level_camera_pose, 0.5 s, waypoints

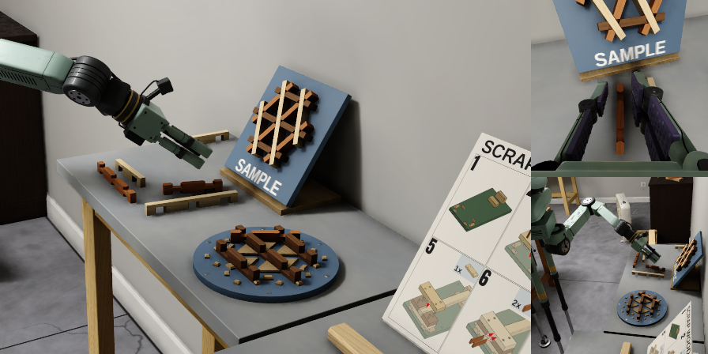R -110 526 1408, 77 59 23, 29 0 -96, 30. Base. Camera 609, 2 38 93, 100 -4 0
R473631602577559523529500404030 B500500500

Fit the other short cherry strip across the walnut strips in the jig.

R472644602
